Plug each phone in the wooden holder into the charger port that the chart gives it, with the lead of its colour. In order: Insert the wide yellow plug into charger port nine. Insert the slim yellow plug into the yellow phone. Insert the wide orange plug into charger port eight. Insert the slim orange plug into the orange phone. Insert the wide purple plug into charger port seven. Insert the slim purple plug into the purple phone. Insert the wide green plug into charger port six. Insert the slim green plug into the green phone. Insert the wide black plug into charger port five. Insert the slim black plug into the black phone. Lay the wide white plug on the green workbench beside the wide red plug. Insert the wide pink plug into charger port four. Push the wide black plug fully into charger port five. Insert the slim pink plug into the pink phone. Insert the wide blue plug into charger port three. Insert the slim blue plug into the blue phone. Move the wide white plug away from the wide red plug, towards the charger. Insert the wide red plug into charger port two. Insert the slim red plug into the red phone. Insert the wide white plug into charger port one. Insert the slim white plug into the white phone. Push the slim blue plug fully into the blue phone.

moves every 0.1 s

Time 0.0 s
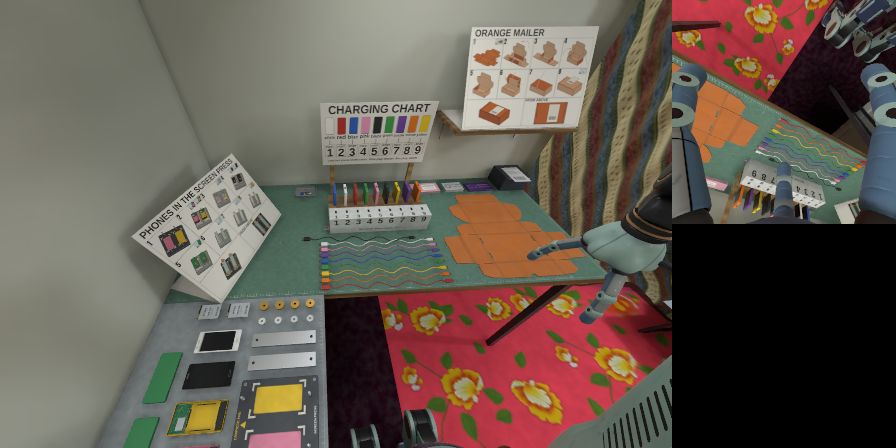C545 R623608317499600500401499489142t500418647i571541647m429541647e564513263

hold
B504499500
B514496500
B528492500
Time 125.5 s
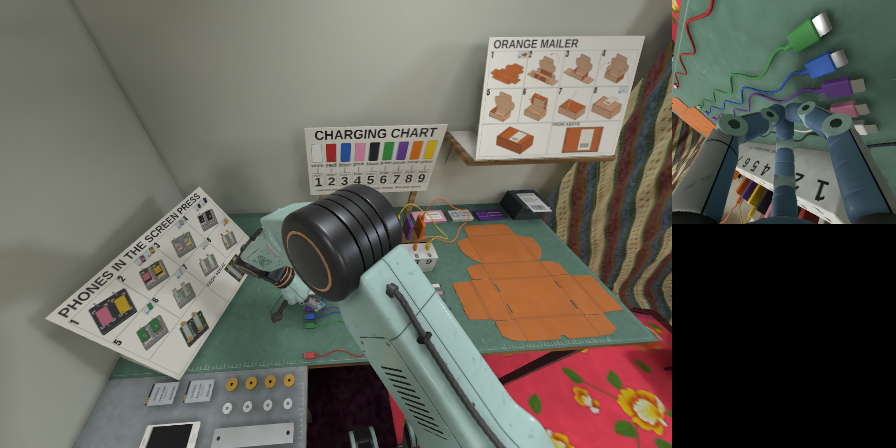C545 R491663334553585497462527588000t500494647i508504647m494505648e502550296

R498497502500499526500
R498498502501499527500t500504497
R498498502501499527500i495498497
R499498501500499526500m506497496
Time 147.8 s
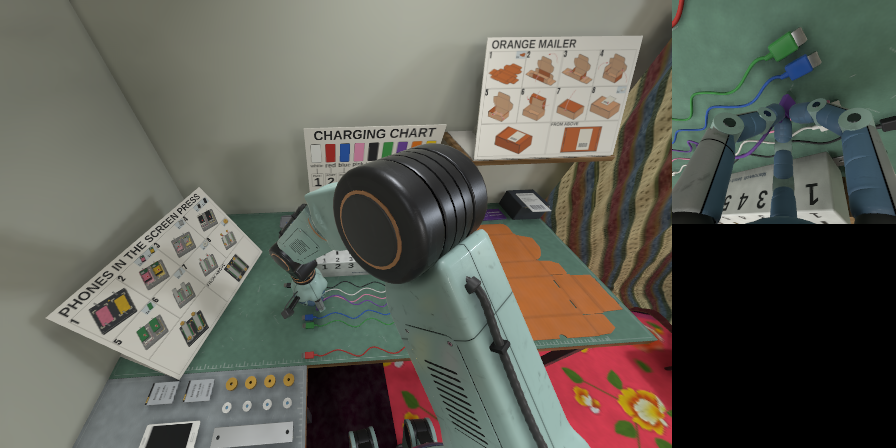C545 R488664335517599501450508586006t500492647i513507641m491504647e516537293

R499507501499500488500
R501504501500500473500
R499504501501500461500
R499504500502500457500
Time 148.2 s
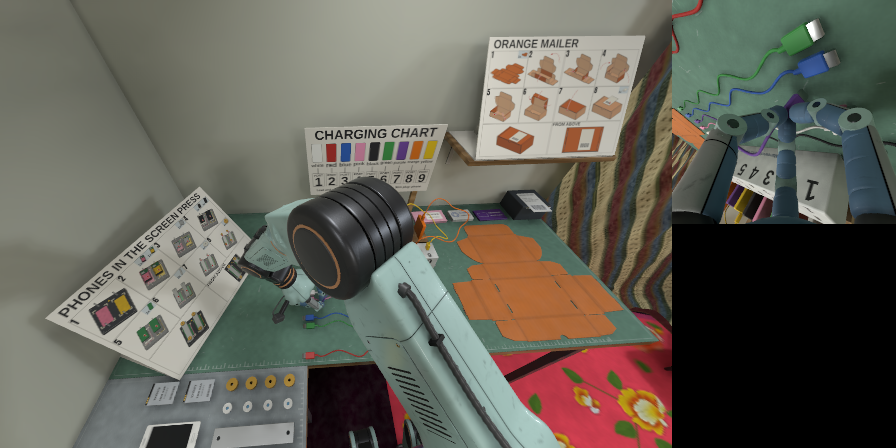C545 R490664334556583500457529586004t500495646i513507641m493508647e504547295

R498504500502500471500
R497505500501500488500
R499507500
R499508500
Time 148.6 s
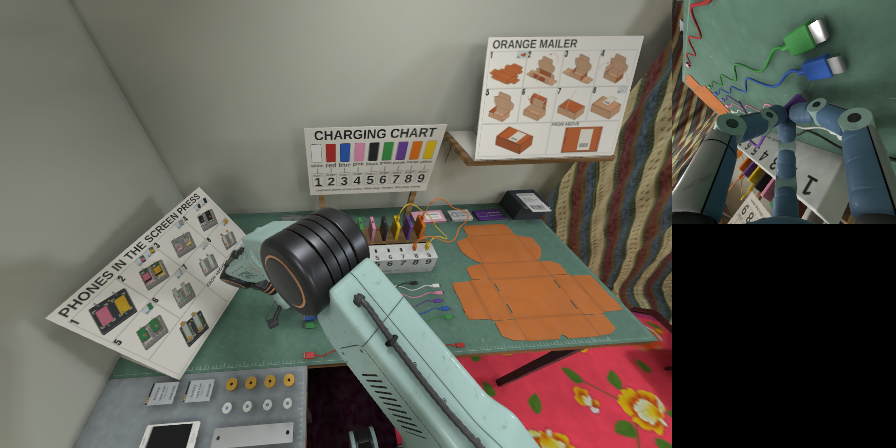C545 R489665335571571501464535586005t500494646i513507641m493507647e494560297

R496508500
R495508500
R495508501499500504500
R495509501499500508500
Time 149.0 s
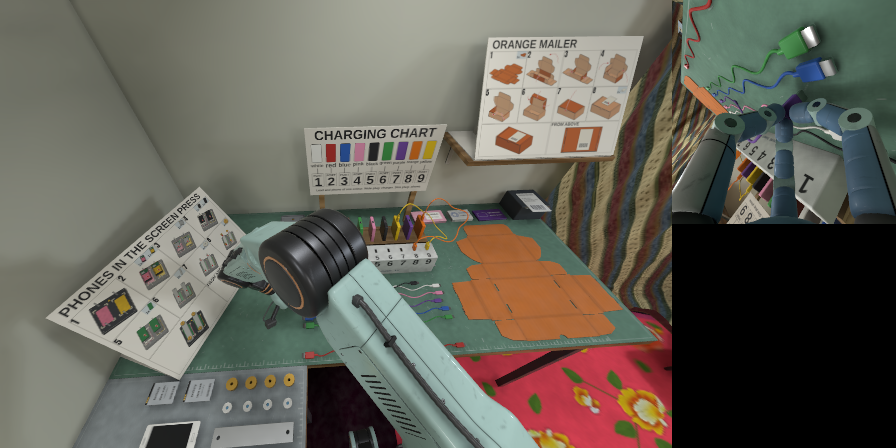C545 R488665335570572501463535586005t500492647i513507641m492505647e494560297

R498509501500500515500
R502508501500500522500
R504509502499500527500
R504510502498499528500
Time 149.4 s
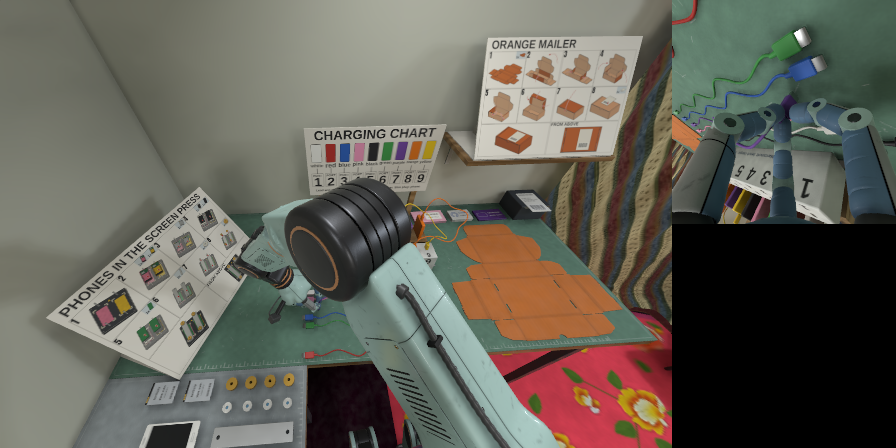C545 R487664335543590501454521586005t500492647i513507641m491504647e503547295

R503511502499499527500
R502512502499500525500
R501512502499500517500
hold
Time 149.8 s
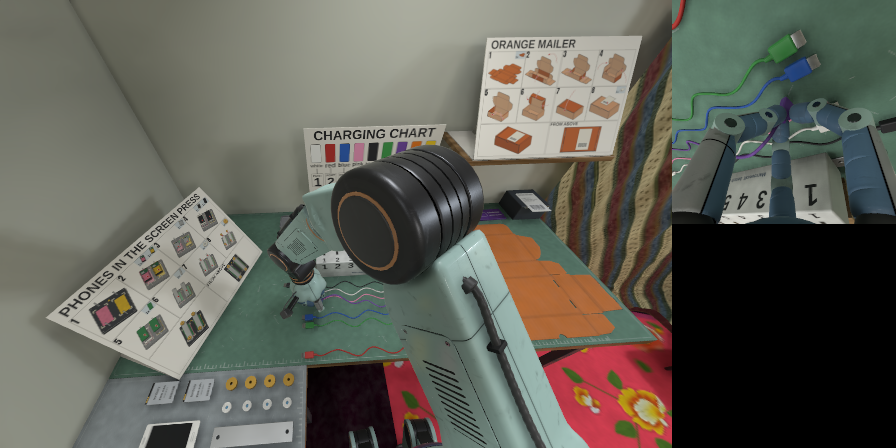C545 R487664335517599500449508586004t500494646i513507641m491501646e515537294

hold
hold
R498513503500500503500
R500511501500500510500
